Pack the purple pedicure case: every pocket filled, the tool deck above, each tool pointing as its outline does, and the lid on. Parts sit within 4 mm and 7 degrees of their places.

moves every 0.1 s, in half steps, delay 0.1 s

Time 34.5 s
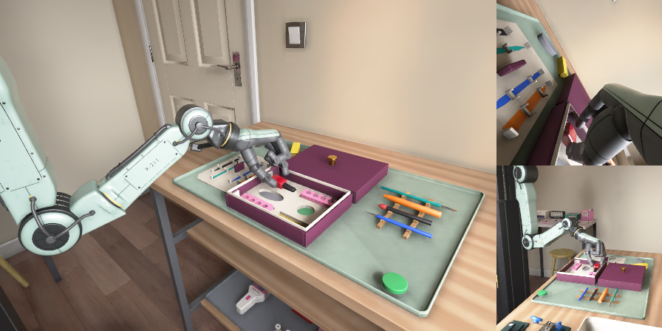C526 R512594422547587485568475569014t520532649i521580651m508552587r487549577e398585370

R511494495490500511500t500505500i501493500m500500501
R511498495489500510500t500505500i500495500
R509500496492500506500t500502499i500496499
R505500497t500508498i501493498m500500498r500500498
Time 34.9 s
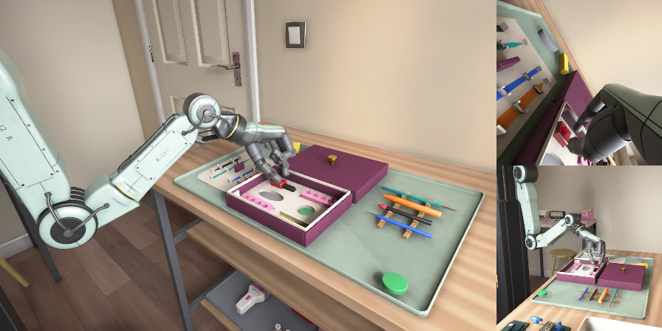C526 R514592420542589480569483570003t520540649i522572651m508552590r487548579e404585373

R502498499499500503500t499500500i500499500m501500500r500500501
Rt500502499i500497499m500500499r501500500
Rt501505498i501494498m500500497r500500497
Rt500499501i500502501m500500501r500500501
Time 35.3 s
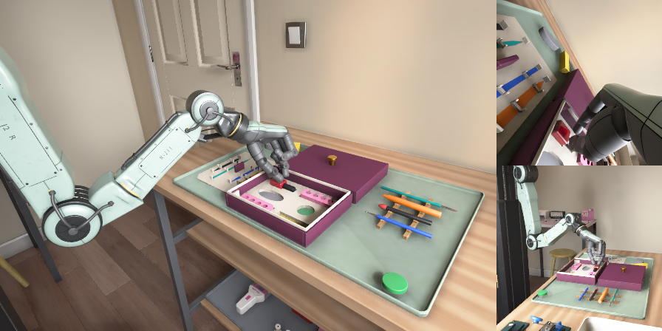C526 R515592420540589478570486570000t520544648i522566649m508552589r487548579e406584374

R500504500501500497500m500500502
R500508500r500500502
R498508501
R500508500
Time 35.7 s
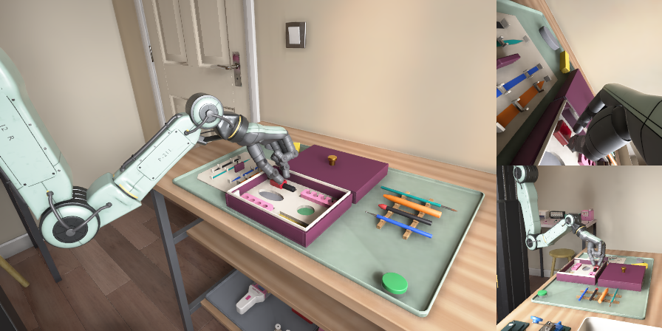C526 R515593420541589479570485570000t519542649i522569650m508552590r487548580e405585373

R502506499
R503504496
R505506496t501500500
R506506495
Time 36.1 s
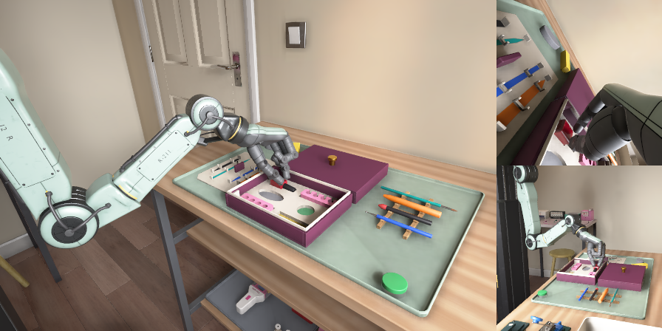C526 R515594420541589479570485570000t519543649i522569650m508552590r487548580e405585373

hold
hold
R500498500
R500492500t502498500
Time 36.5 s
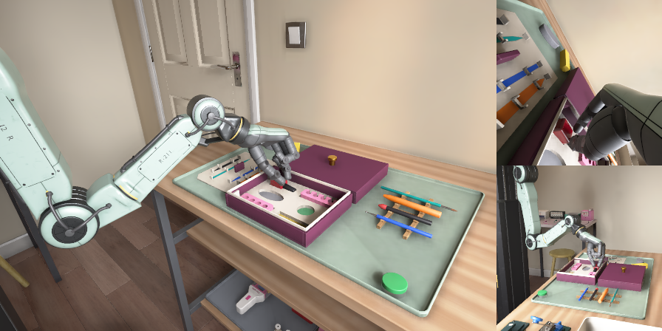C526 R516594419541589479570485570000t519544648i522569650m508552590r487548580e405585373

R502486499
R500482500t500499500
R500488500t499500500
Rt499501500
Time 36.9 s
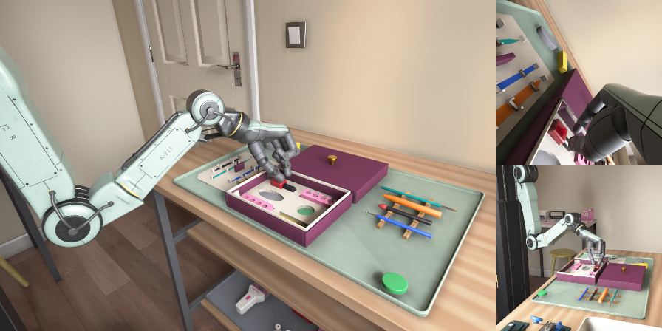C526 R516591419541589479570485570000t520542649i522569650m508552590r487548580e406584374

hold
hold
R500484500t500497500i499504500
R499468503504500503500t500493500i499507500
R500458520512496506500t500490500i499510500
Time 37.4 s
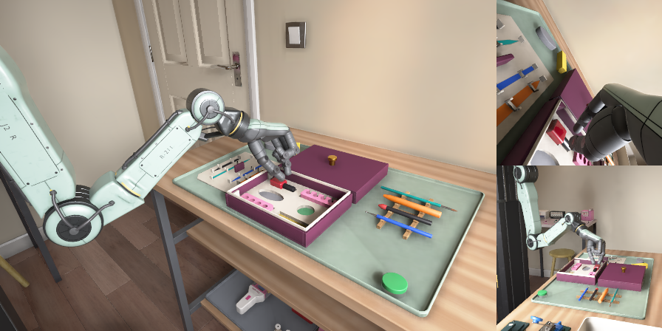C526 R516590419541589479570485570000t519542649i522570650m508552590r487548580e407584374

R501456539518492509500t500489500i499511500
R503462563526488512500t500489500i498511500
R504474582534482515500t500490500i499510499
R502486597535480512500
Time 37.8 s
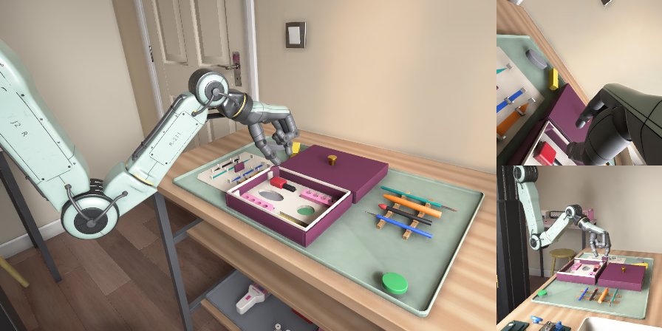C526 R516581428536593493567480572019t519529649i520583650m508553590r487548580e415583378

R501494604530480508500i500503500
R500498611518480505500
R499502615503482501500
R499502620485486501500
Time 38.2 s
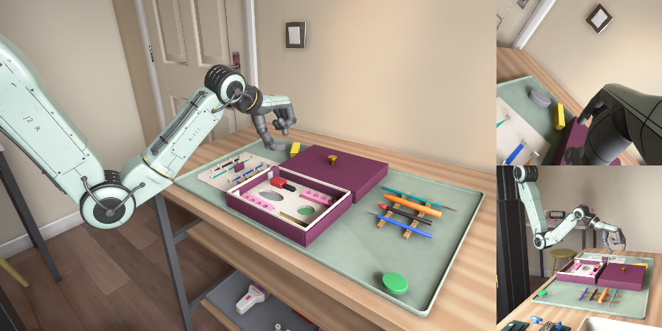C526 R515579452528595516557470576029t519523649i520589650m508553590r487548580e422580383

R499502620472488502500
R500506611468492502500
R498512594469494504500
R498520570476496505500
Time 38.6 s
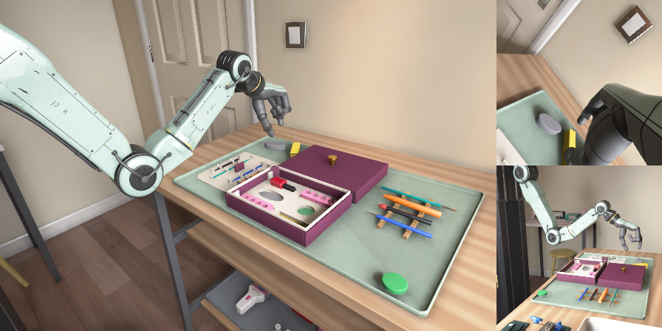C526 R515580477525597501551485585029t519523649i520589650m508553590r487548580e433572400

R501526548484496503500
R500528524492498502500
R500522509
R498514501500500500500
